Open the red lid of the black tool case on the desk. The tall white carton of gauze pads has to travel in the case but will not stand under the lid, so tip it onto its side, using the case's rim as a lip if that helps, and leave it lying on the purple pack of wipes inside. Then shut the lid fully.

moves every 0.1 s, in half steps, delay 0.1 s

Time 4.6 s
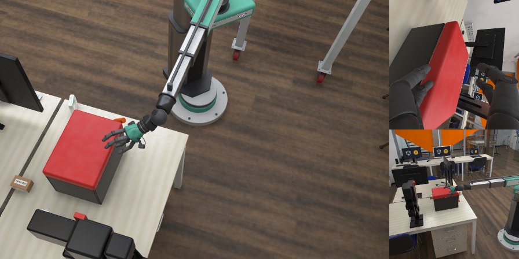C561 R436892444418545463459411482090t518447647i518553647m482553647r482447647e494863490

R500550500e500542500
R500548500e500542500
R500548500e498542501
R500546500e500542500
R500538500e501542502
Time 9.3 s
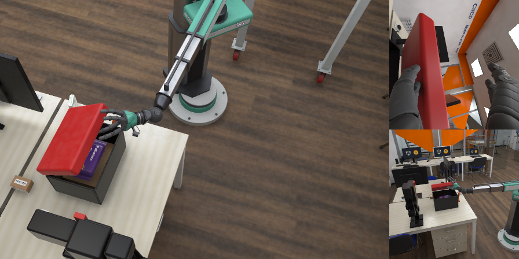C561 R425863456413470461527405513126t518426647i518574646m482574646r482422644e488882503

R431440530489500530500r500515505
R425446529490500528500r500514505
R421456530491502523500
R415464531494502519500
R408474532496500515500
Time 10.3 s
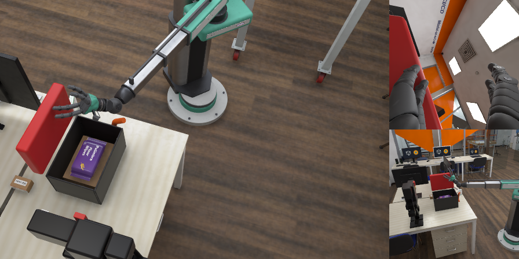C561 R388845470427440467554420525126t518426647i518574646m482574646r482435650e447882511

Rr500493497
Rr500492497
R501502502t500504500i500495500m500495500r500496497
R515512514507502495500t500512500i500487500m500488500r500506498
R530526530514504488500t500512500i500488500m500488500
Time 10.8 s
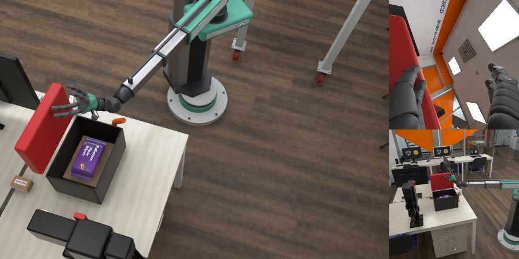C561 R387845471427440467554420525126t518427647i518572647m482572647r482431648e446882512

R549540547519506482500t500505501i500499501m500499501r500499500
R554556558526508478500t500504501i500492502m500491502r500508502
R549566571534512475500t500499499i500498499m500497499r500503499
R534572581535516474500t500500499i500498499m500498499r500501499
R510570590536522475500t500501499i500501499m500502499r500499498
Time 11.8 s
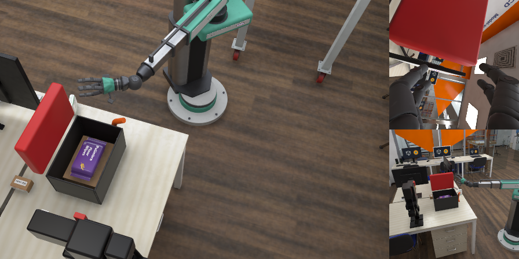C561 R394877511403492477517408463101t518441647i518558647m482558647r482442647e468882546

R450590558553516464500
R452596547557508459500
R454600536559500455500
R458598531557492452500
R464596525554484451500
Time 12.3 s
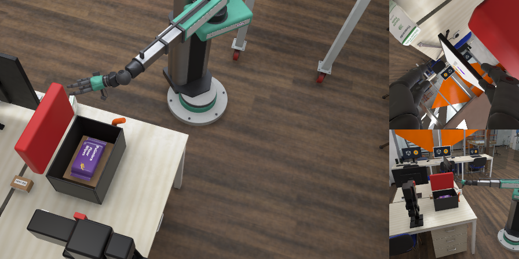C561 R381902527406533494483439422103t518440647i518560647m482560647r482440647e455882550

R468592524553478449500
R473586521547470448500
R475576520541464450500
R477560513531464457500
R482542505521470466500
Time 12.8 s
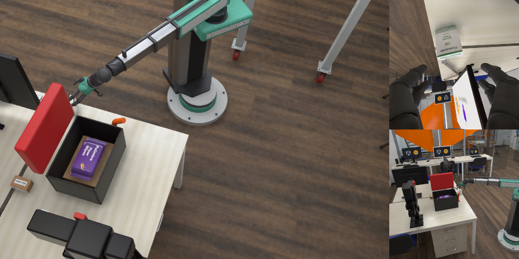C561 R373926534432573500489490401103t518440647i518560647m482560647r482440647e433882551

R489522502511482480500
hold
hold
hold
R505502497500504500500
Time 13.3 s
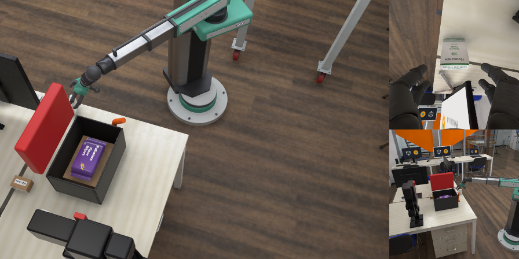C561 R371932535444583499503500400103t518440647i518560647m482560647r482440647e424881552

R510500493500506500500
R508500494
R503500501500502500500
hold
R500500500
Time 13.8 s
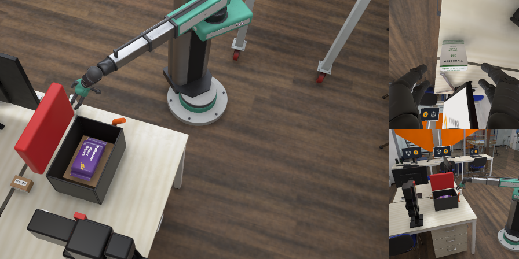C561 R372933534444583500500500400103t518440647i518560647m482560647r482440647e425881551

hold
R500510500e502510499
R500524500e502526499
R500540500e497536499
R500552500e494542499
R500556500e494544499
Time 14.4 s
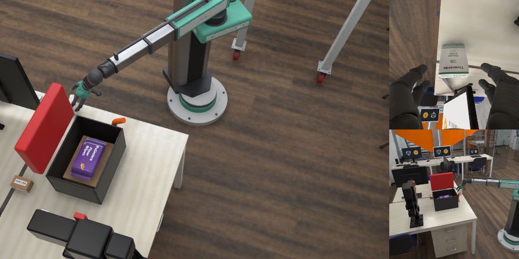C561 R372939534445583500500500400103t518440647i518560647m482560647r482440647e425886551

R500554500e496544498
R500550500e500542500
R500548500e500542500
R500540500e504542499
R500524500e506530498
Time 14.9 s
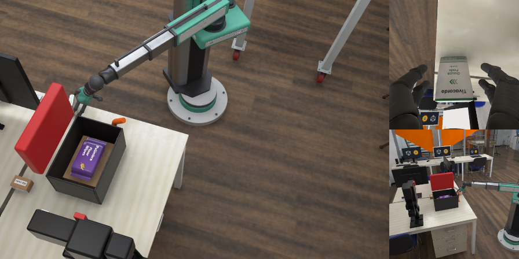C561 R372952534445584500500500400103t518440647i518560647m482560647r482440647e424899551

Re502510499
hold
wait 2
Rm500495501r500506501
Rm500490502r500510502
Rm500490501r500510501
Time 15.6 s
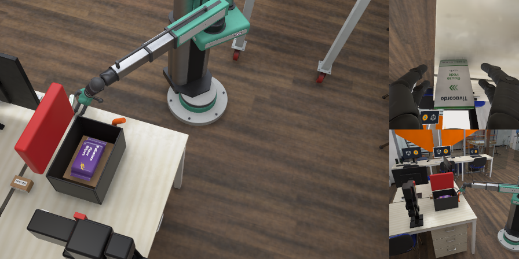C561 R372953534444583500500500400103t518440647i518560647m482559647r482441647e425902551

Rm500490501r500510501
Rm500490501r500510501
Rm500490500r500510500
Rm500490500r500510500
Rm500490500r500510500
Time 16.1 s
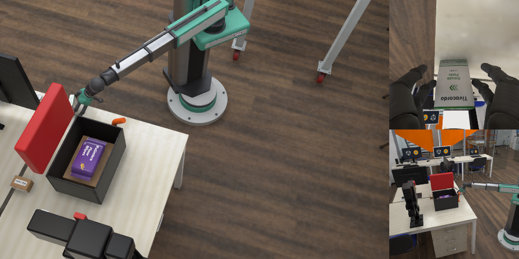C561 R372953534444583500500500400103t518440647i518560647m482543649r482457649e425902551

Rm500490500r500510500
hold
Rm500491499r500509499
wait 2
R500492500e500492500
R500476500e500478500
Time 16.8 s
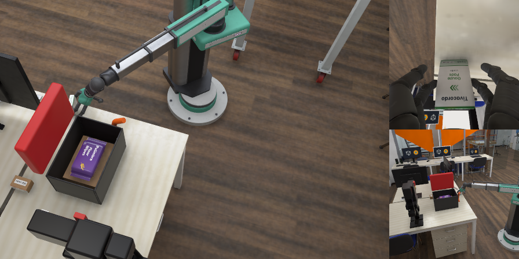C561 R372953534444583500500500400104t518440647i518560647m482542649r482458649e425902551

R500460500e502464499
R500450500e504456499
R500442500e507456500
R500442500500500500500e507456500
R500446500e504458499
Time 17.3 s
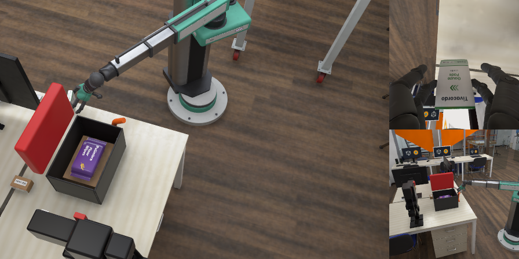C561 R372942534443582500499500400104t518440647i518560647m482542649r482458649e426892551

R500448500e502458499
R500452500e499458498
R500462500e492458498
R499478498e493474500
hold
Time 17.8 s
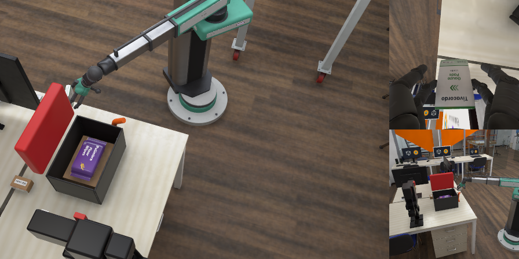C561 R372930534444583500500500400104t518440647i518560647m482542649r482458649e425880551

R500502500
hold
hold
R514510495483506490500
R528520488464512479500
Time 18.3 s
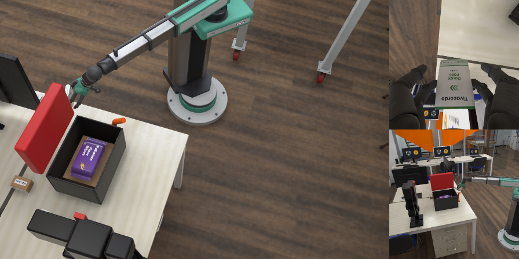C561 R372930534445583499499498400104t518440647i518560647m482542649r482458649e425879551

R541520482450516469500
R551512475440520461500
R556498472435522457500
R556482472435524455500
R551466472436524452500
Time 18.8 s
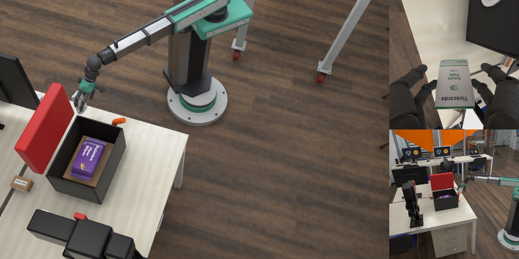C561 R386933526471587461473453416104t518440647i518560647m482542649r482458649e424879564

R544448475437522451500
R540436477438522452500
R537424477440522451500
R537416472439520447500
R538406467440516444500
